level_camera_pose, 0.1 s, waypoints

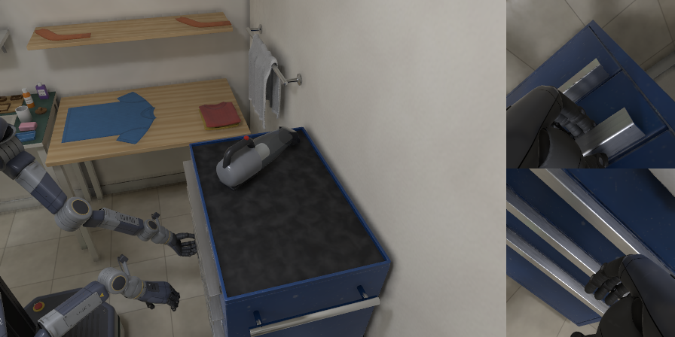R -303 1168 691, -1 100 0, 94 1 33, 49, tips 15 15 124, 21 78 126, 4 79 125, -13 79 121, -28 81 109. L -235 1293 1061, 96 14 26, 13 -99 3, 9, tips 16 -27 124, 20 -53 125, 5 -47 123, -13 -52 122, -27 -62 109. Base. Camera 1826, 0 64 77, 100 0 0
R424792423499600500594501533049t500500500i500500500m500500500r500500500l500500500 L441823515596514526513401503009t500500500i500500500m500500500r500500500l500500500 B500500500

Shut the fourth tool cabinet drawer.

R424792423499600500595501533049i500500499r500499500l500500499 L442823516596515525515401504000t502480494i500510496m500501500r500502500l500501500
